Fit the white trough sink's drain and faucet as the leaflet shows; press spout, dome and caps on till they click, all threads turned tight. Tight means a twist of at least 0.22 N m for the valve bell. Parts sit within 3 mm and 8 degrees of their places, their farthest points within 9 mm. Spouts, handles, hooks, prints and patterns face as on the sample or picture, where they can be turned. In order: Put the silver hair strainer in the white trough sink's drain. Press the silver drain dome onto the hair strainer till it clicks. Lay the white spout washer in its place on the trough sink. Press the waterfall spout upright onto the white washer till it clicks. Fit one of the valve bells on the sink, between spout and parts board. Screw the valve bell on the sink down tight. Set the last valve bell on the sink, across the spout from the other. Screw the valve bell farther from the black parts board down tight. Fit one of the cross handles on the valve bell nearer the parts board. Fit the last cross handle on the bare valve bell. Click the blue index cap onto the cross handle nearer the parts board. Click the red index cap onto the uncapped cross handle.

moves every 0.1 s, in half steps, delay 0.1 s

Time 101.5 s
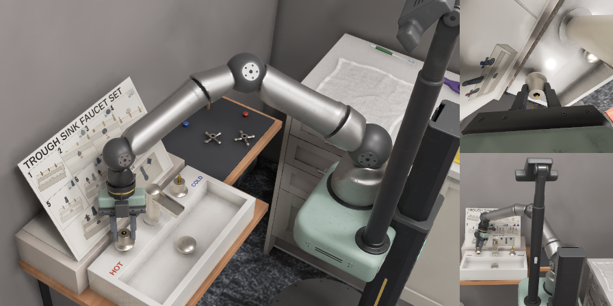C544 R455811497505595470599499513033e523727562

R502516501
R502516501
R500514500
hold
hold
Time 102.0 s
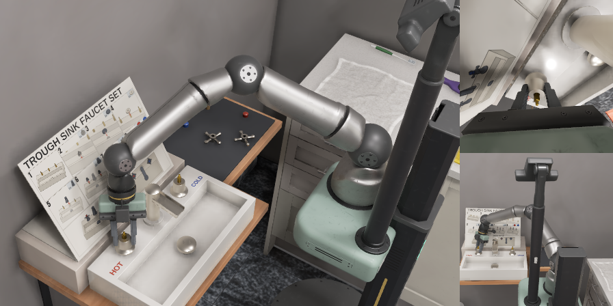C544 R455815497505595469599499513033e523728562

R500502500500500500513
hold
hold
hold
hold
R500498500504498501500
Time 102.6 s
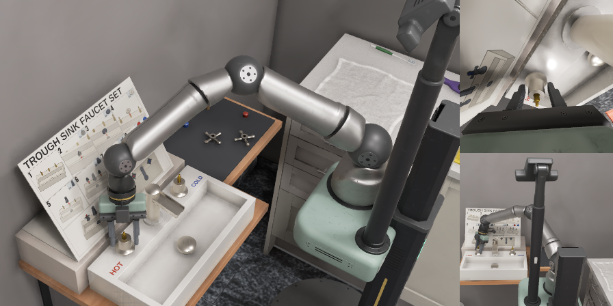C544 R455816497505595470599499513046e522729562

R499498502511496502500
R500500500518494505500
R502500501526492505500
R500498500530490505500
R499496502529490507500
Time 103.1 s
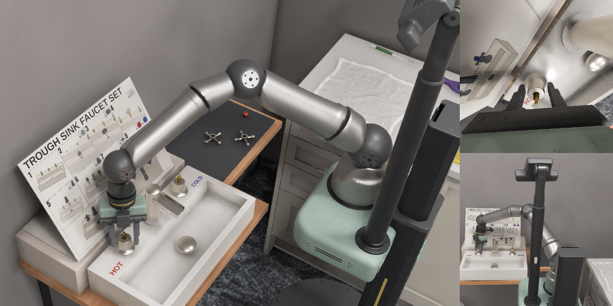C544 R455815497503599485598500518046e523727555

R499498502521492504500
R499498502513496502500
R499500502507498500500
hold
hold
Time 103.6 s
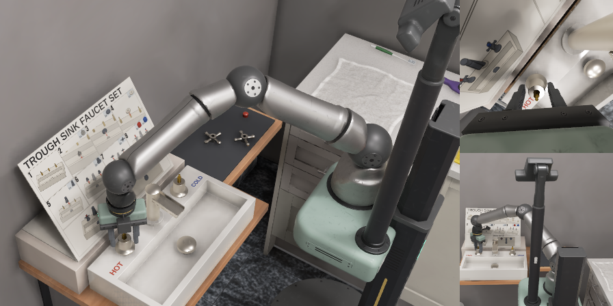C544 R454815497501600500597499523046e523725547

hold
R500500500500542500460
R500500500502586501460
R500500500502600501467
R500500500500600500500
R498500499500600500500
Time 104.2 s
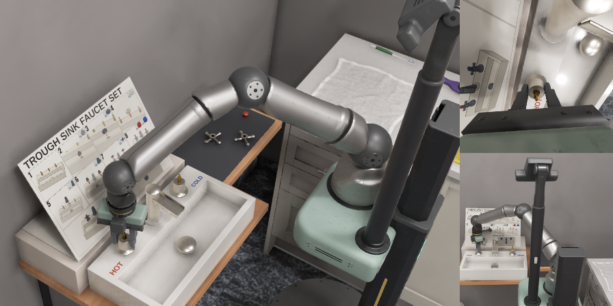C544 R455815497501600500596499473033e525723543

R498500499500600500500
R498500499500602500500
R498500499502602501500
R498500499502600501500e508492481
R498500499502600501500
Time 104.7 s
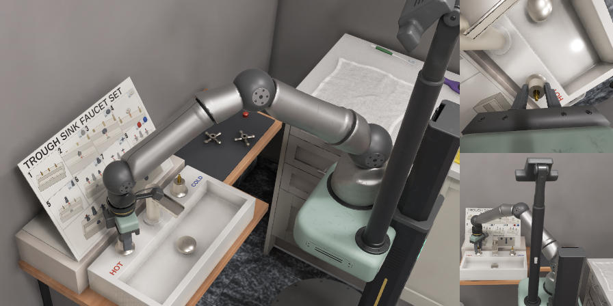C544 R455815497501600500534500406033e527720537

R498500499500600500500
R498500499502602501500
R500500500502602501500
R499500502500600500500
R499500502501600498500
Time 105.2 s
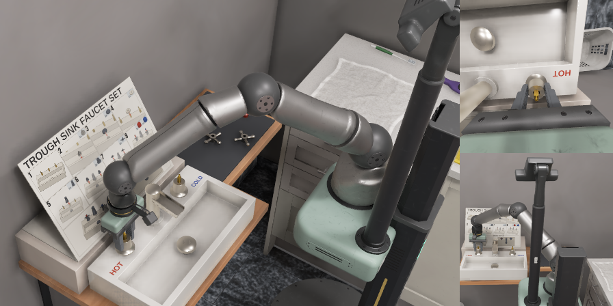C544 R455815497500600500442500418033e530718530

R499500502501600498500
R500500500503600499500
R500500500503602499500
R500500500501600498500
R499500502500600500500
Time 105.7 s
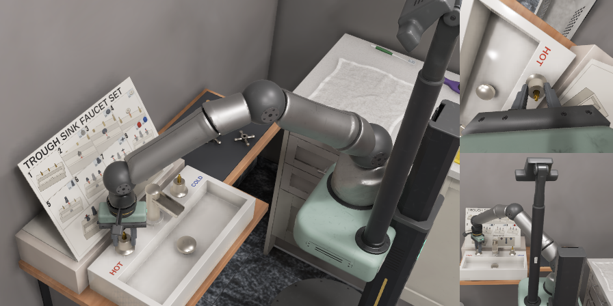C544 R454815497500600500400500500033e532718523

R500500500500600500500
R500500500500602500500
R500500500500602500500
R500500500500592500500
R500500500500558500500
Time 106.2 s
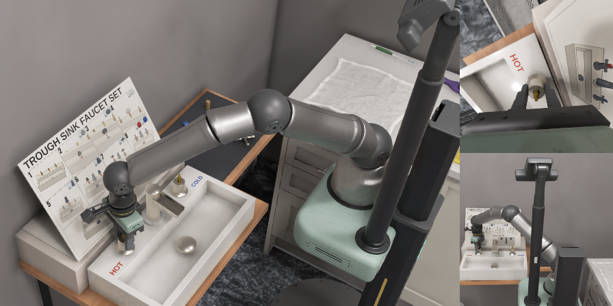C544 R454815497500600500443500582033e535719516

hold
hold
hold
R500500500500490500513
R500500500500474500500
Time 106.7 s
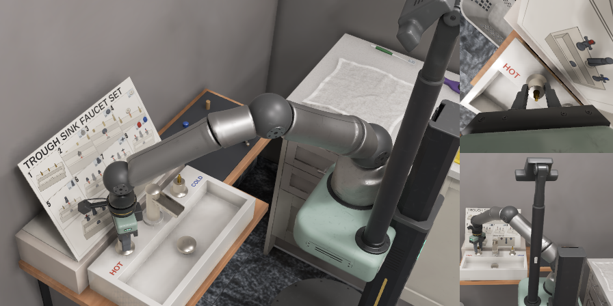C544 R454815497500600500466500594033e535719514

R500500500500442500500
R500500500500410500500
R501500503500396500500
R502500501500392500500
R500500500500392500500
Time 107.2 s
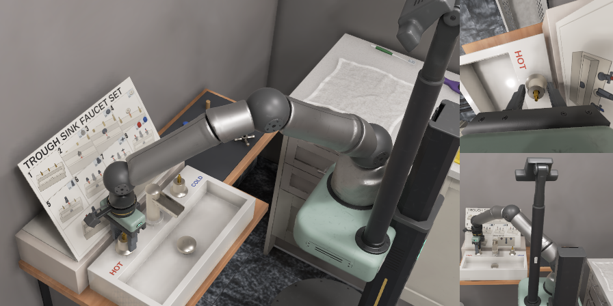C544 R454815497500600500417500556046e534718518

R500500500500392500500
R500500500500394500500
R500500500501394498500
R500500500501392498500
R500500500498392499500
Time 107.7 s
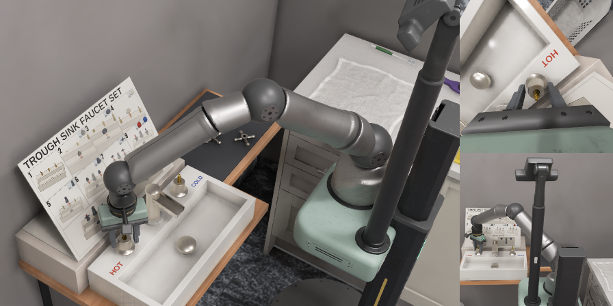C544 R454815497500600500409500458046e531718525

R500500500498394499500
R500500500500394500500
R500500500500392500500
R500500500500392500500
R500500500500394500500
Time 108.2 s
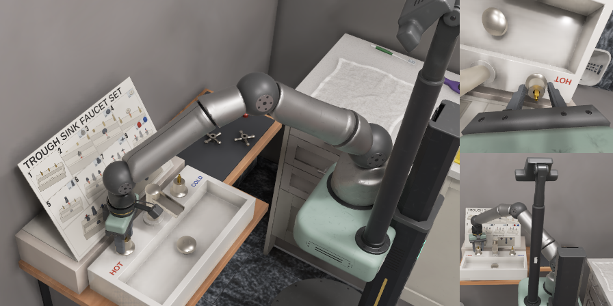C544 R455815497500600500488500401046e529719533

R500500500500394500500
R500500500500392500500
R500502500500392500500
R500500500500392500500
R500500500500394500500
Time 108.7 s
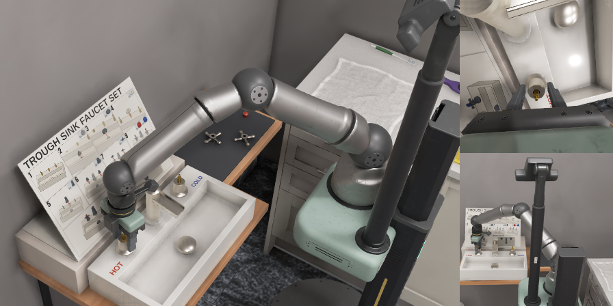C544 R454815497500600500579500438046e526721540

R500500500500394500500e489518531
R500500500500392500500
R500500500498392499500
R501500498500394500500
R500500500500394500500
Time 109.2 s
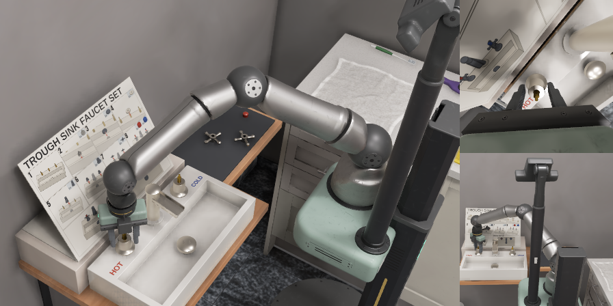C544 R455815497500600500594500535046e523725547

R500500500500392500500
R499502502500392500500
R500500500500392500500
R500500500500394500500
R500500500500400500500
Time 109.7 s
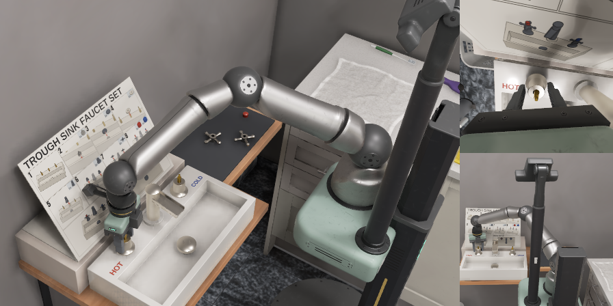C544 R455815497500600500519500598046e521730552

R500500500500438500500
R500500500498478499500
hold
hold
R500500500500548500460
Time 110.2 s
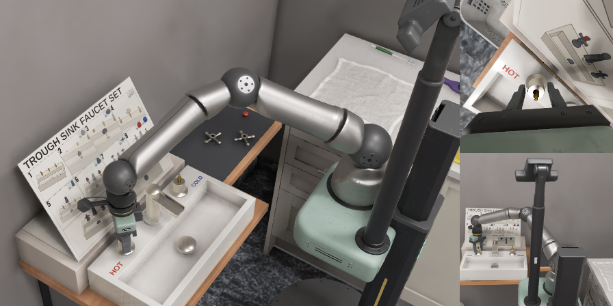C544 R454815497501600500471500596046e520732554

R500500500500594500460e504488491
R501500498500608500462
R500500500502608501500
R500500500503610499500
R500500500500610500500
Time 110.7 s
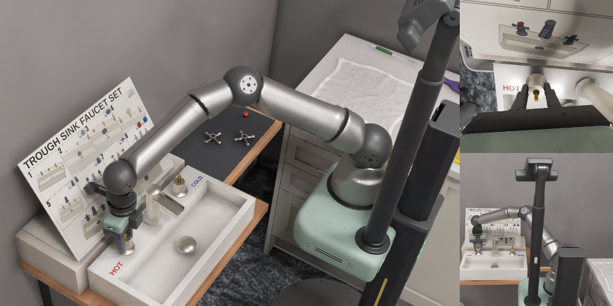C544 R454815497500600500545500589033e522728551

R500500500500608500500
R500500500501608498500
R500500500501610498500
R500500500501610498500
R500500500501610498500
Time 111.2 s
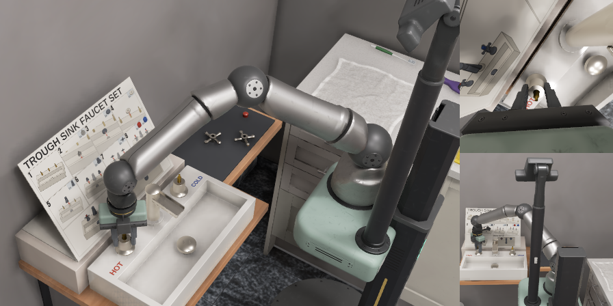C544 R454815497500600500600500507033e524724545

R500500500501610498500e506492480
R500500500501608498500
R500500500500608500500
R500500500500610500500
R500500500498610499500
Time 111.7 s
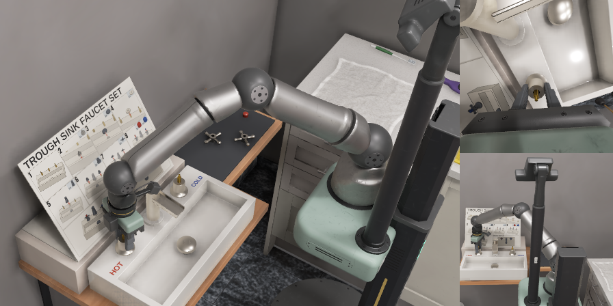C544 R454815497500600500557500418033e527720538

R500500500500608500500
R500500500500608500500
R500500500498610499500
R500500500498610499500
R500500500500608500500
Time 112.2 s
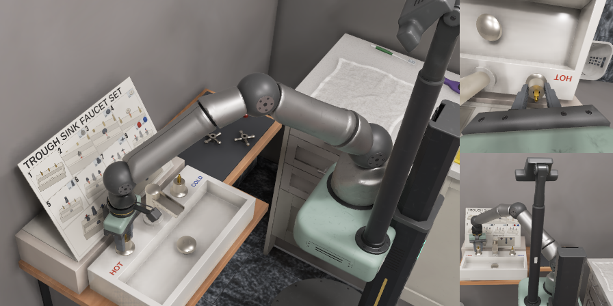C544 R454815497500600500458500409033e529718530

R500500500500608500500
R500500500500610500500
R500500500500610500500
R500500500500610500500
R500500500500608500500
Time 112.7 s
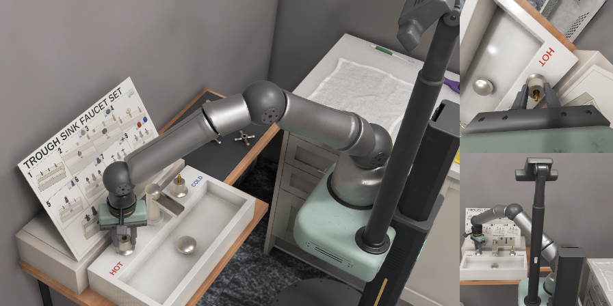C544 R454815497500600500400500490033e532718522

R500500500500608500500
R500500500500608500500
R500500500500610500500
R500500500500602500500
R500500500500562500500
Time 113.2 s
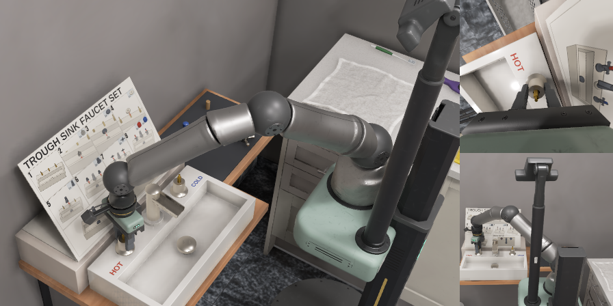C544 R454816497500600500441500581033e535719515

R500500500500522500500
hold
hold
R500500500500490500514
R500500500500474500500
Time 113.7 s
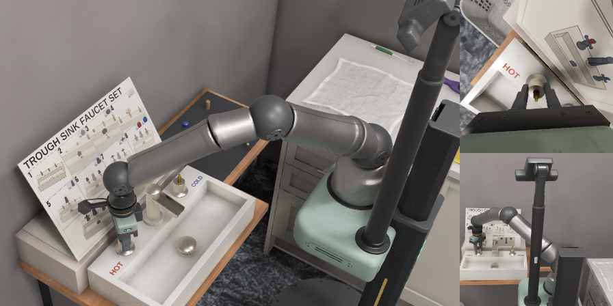C544 R454816497500600500466500594033e535719513

R500500500500440500500
R500500500500410500500
R500500500500396500500
R500500500500392500500
R500500500500392500500
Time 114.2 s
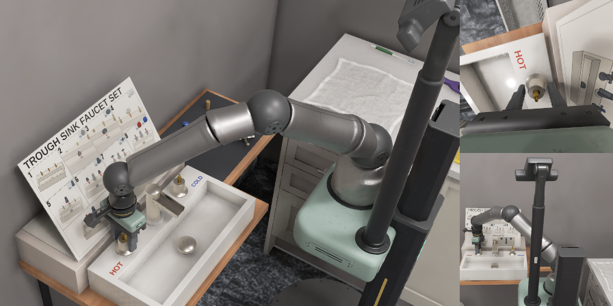C544 R454816497500600500417500556047e534719517

R500500500500392500500
R500500500500392500500
R500500500498392499500
R500500500498394499500
R500500500500394500500
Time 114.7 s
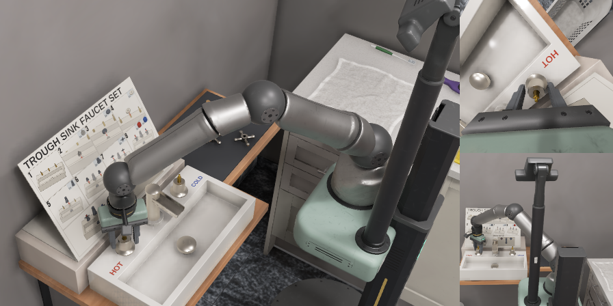C544 R454816497500600500409500458047e531718524

R500500500500392500500
R500500500500392500500
R499500502500394500500
R500500500500392500500
R500500500500392500500
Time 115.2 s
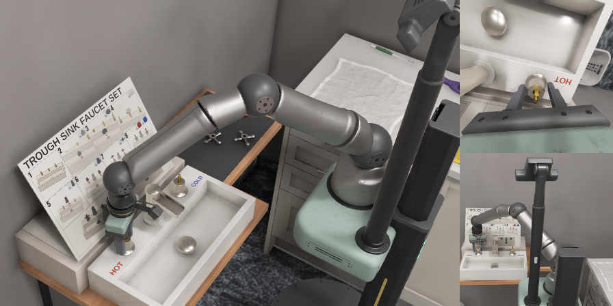C544 R454816497500600500488500401047e529719532

R500500500500394500500
R500500500500394500500
R500500500500392500500
R500500500500392500500
R500500500500392500500
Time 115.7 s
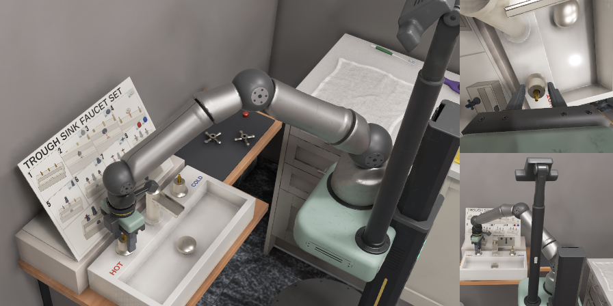C544 R454815497500600500578500438047e526721539

R500500500500394500500e489516531
R500500500500394500500
R500500500500392500500
R500502500500392500500
R500502500500392500500
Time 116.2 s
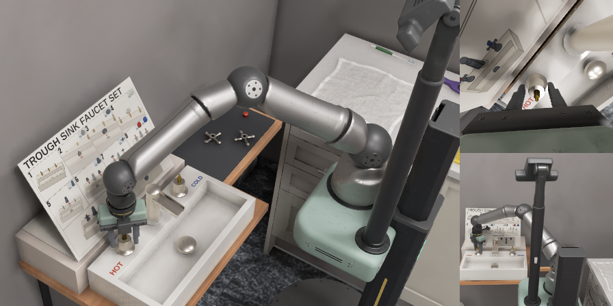C544 R454815497500600500594500535047e524725546

R500500500500392500500
R500500500500394500500
R500500500498394499500
R500500500498392499500
R500500500500400500500
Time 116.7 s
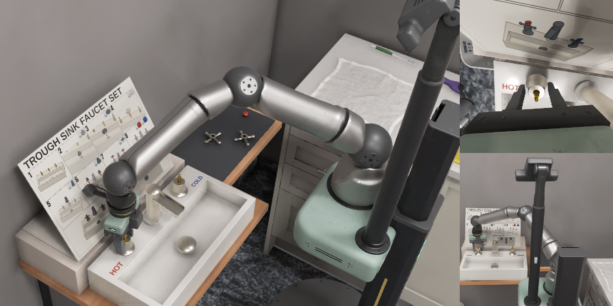C544 R454816497500600500519500598047e521729551

R500500500500438500500
R500500500500478500500
hold
hold
R500500500500548500460
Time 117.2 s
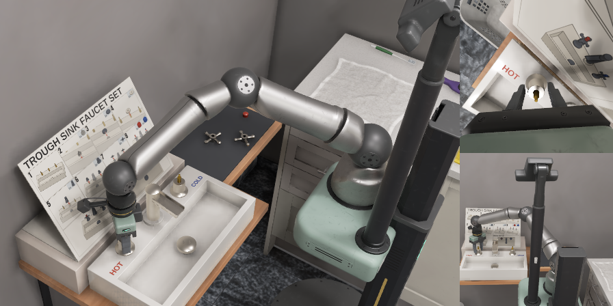C544 R454815497500600500471500596047e520731553

R500500500500594500460e505488489
R500500500500608500467
R500500500500608500500
R500500500500610500500
R500500500500610500500
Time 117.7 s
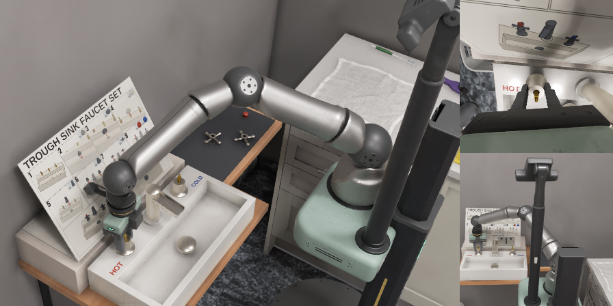C544 R454816497500600500545500590033e522728550

R500500500500608500500
R500500500500608500500
R500500500501610498500
R500500500501610498500
R500500500501610498500e507492478
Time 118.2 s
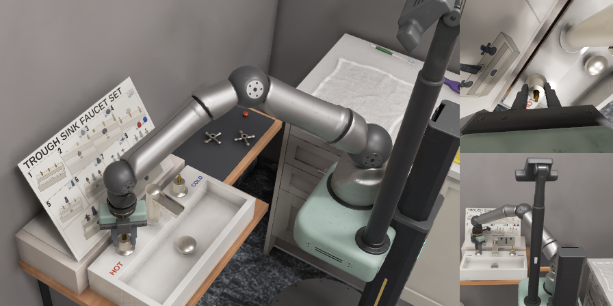C544 R454816497500600499600500507033e525723544

R500500500501610498500
R500500500501608498500
R500500500500608500500
R498500499500608500500
R498500499500610500500
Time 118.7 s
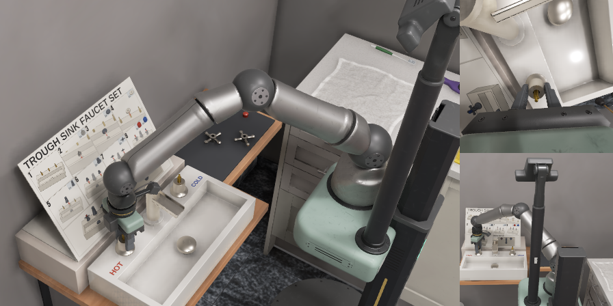C544 R455816497500600500557500418033e527720537

R498500499500610500500
R500500500500610500500
R500500500500608500500
R500500500500608500500
R500500500500608500500
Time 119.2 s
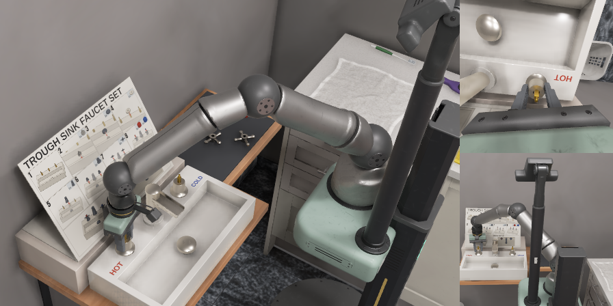C544 R455816497500600500458500409033e530719529

R500500500500610500500
R500500500500610500500
R500500500500608500500
R500500500501608498500
R500500500501610498500e505504477
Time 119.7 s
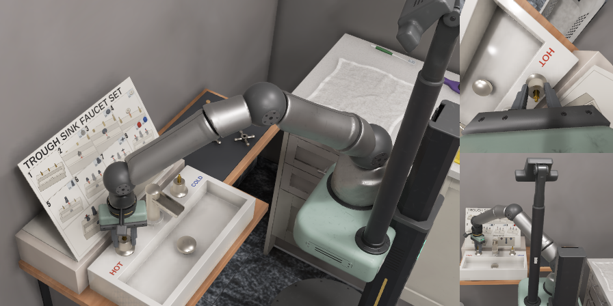C544 R454816497500600499400500490033e533718522

R500500500501610498500
R500500500500608500500
R500500500500608500500
R500500500501602498500
R500500500500564500500
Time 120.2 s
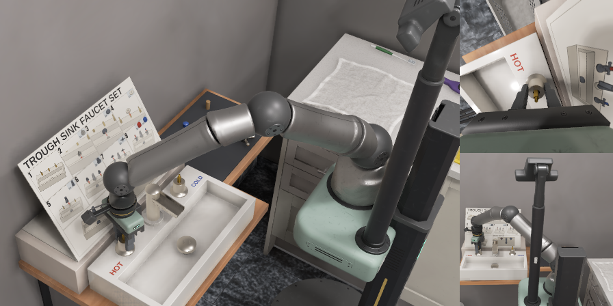C544 R454816497500600500441500581033e535719514

R500500500500522500500
hold
hold
R500500500500502500513
hold
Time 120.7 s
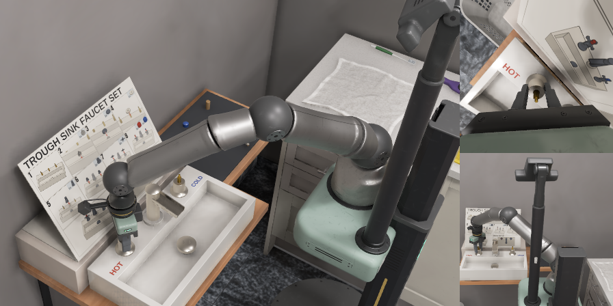C544 R454816497500600500466500594033e535720512

R500500500500500500500
hold
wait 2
R502502501500520500460e505506482
R502504501501540498460e517524444
R502502501501542498462e523542417
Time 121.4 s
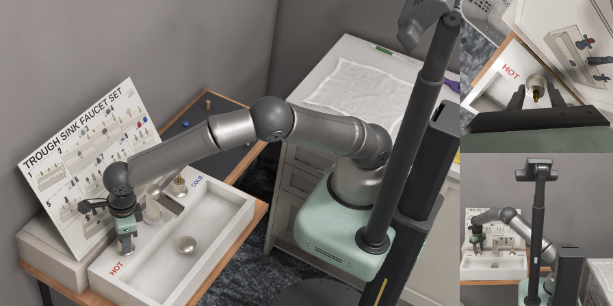C544 R454816497500600500472500596038e536720511

R501502503500538500500e526558409
R499504504502538501500e524580408
R498504506503536499500e520608410
R497502505503530499500e516636420
R497502505503520502500e509654439
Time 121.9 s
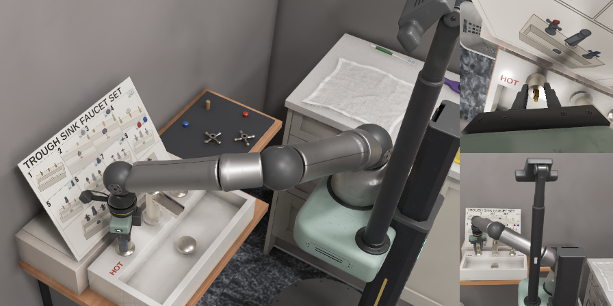C544 R455816497501600499507501600033e542738488

R497500501503510502500e502626468
hold
hold
hold
R500500500500500500500
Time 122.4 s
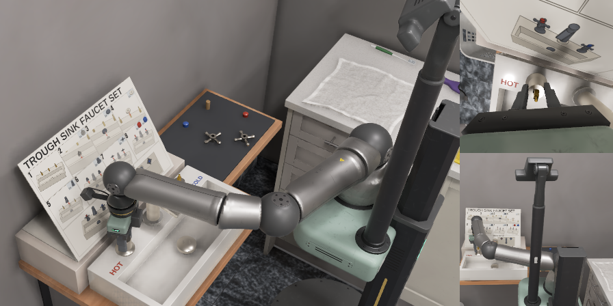C544 R455816497501600499516501599032e543761480

hold
hold
hold
R500500500500500500519
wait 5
R497500501502458501495
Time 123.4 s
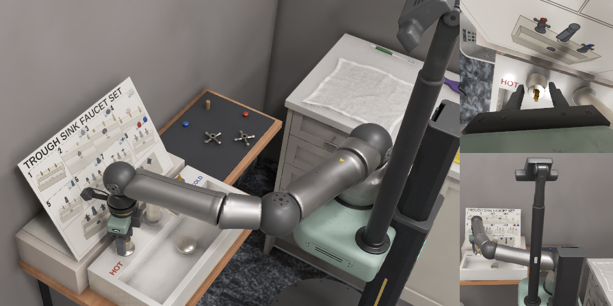C544 R455816497501600499516501599051e543761480

R497500501502414501500e503498499
R500500500500398500500
R500500500500396500500e500498500
R500500500499396502500
R501502498500396500500e501500498
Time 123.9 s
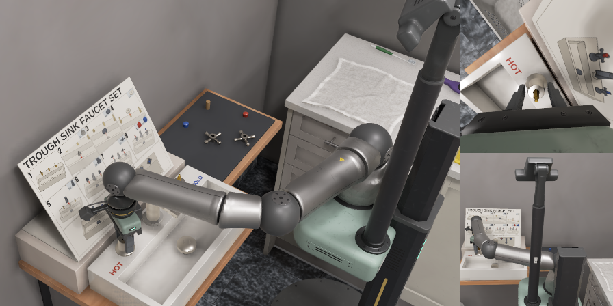C544 R454816497500600500439500579046e543760480

R501500498500396500500
R500500500500396500500e500498500
R500498500500396500500
R500500500500396500500e500500500
R500500500500396500500
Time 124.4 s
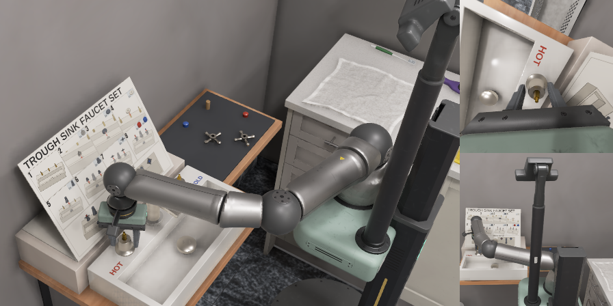C544 R455816497500600500400500493046e543759480

R499502502500396500500e499496502
R500500500500396500500
R500500500500396500500e496494502
R500498500500396500500
R500500500500396500500e499494502
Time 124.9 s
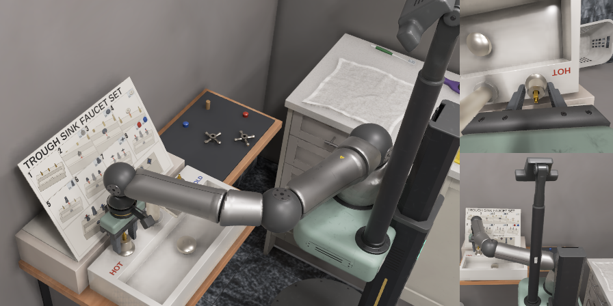C544 R454816497500600500451500413046e543758480

R500500500500396500500
R500500500500396500500e500500500
R500498500500396500500
R500502500500396500500
R500500500500396500500e499494502
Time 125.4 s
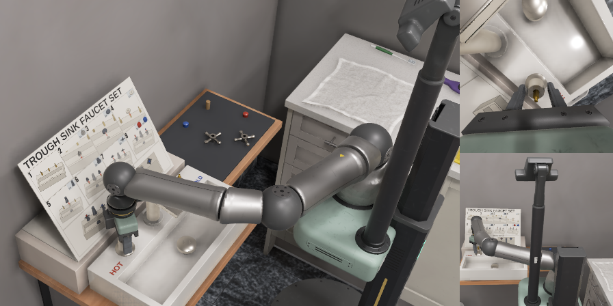C544 R454816497500600500546500411046e543756480

R500498500500396500500
R500500500500394500500e502494501
R500500500500396500500
R500502500500396500500e502494501
R500500500500396500500
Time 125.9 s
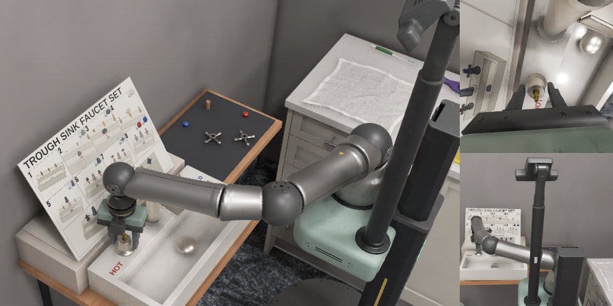C544 R454816497500600500599500490046e543754481

R500500500500396500500e503488502
R500498500499396502500
R500500500500396500500e502492501
R499500502500402500500
R500500500500430500500
